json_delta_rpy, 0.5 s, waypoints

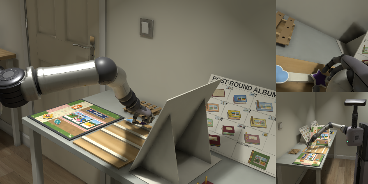R 582 -395 836, 18 12 -98, 56 -83 0, 20, tips 14 16 91, 14 62 92, 5 37 55, -8 35 49. Base. Camera -723 -888 1509, 87 35 -35, 38 -92 3

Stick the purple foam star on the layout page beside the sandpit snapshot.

{"arm": {"position": {"x": -96.6, "y": 181.2, "z": 8.3}, "rotation": {"roll": 0.0, "pitch": 0.0, "yaw": -0.5}, "grip": 0.07, "thumb": {"thumb_x": 0.0, "thumb_y": 4.9, "thumb_z": -1.1}, "index": {"index_x": 0.7, "index_y": -4.9, "index_z": -1.3}, "middle": {"middle_x": 0.0, "middle_y": 0.0, "middle_z": -0.1}, "ring": {"ring_x": 0.0, "ring_y": 0.0, "ring_z": -0.1}}, "base": {"forward": 0.0, "left": 0.1, "turn_left": 0.0}}
